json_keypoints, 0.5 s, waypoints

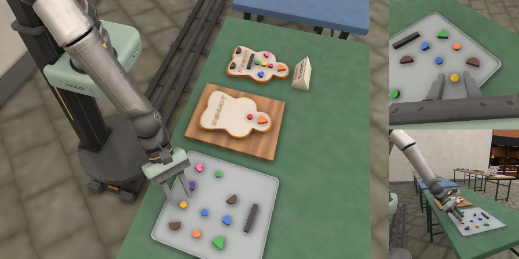R 501 -386 40, 54 -45 -71, -64 -77 -1, 36. Camera 624 -662 783, -17 55 -82, 95 31 1
{"arm": {"points": [435.8, -332.3, 125.7, 518.9, -364.6, 40.7, 483.2, -407.4, 40.3]}}

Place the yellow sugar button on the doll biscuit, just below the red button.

{"arm": {"points": [443.1, -337.7, 106.1, 526.4, -369.8, 21.3, 490.8, -412.8, 20.9]}}
